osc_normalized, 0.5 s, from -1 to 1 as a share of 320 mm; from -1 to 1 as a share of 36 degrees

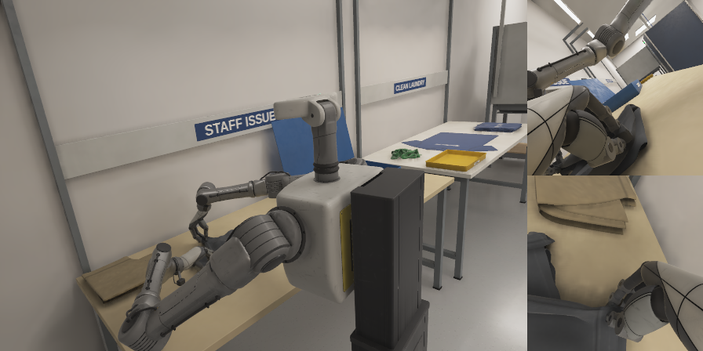R 803 -119 836, -25 -19 -95, 75 58 -31, 0, tips 19 50 131, 26 63 135, 6 61 134, -11 57 131. L 589 18 840, -3 -64 -76, 3 76 -64, 0, tips 18 -46 133, 23 -61 135, 6 -62 136, -11 -55 131. Base. Camera -395 726 1549, 65 -70 -29, -75 -65 -11

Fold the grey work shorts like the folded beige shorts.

[-0.003, -0.003, 0.002, 0.000, 0.000, 0.000, 1.00, 0.000, 0.000, 0.000, 0.000, 0.000, 0.000, 0.000, 0.000, 0.000, 0.000, 0.000, 0.000, 0.000, 0.000, 0.000, 0.000, 0.000, 0.000, 1.00, 0.000, 0.000, 0.000, 0.000, 0.000, 0.000, 0.000, 0.000, 0.000, 0.000, 0.000, 0.000, 0.000, 0.000, 0.000]
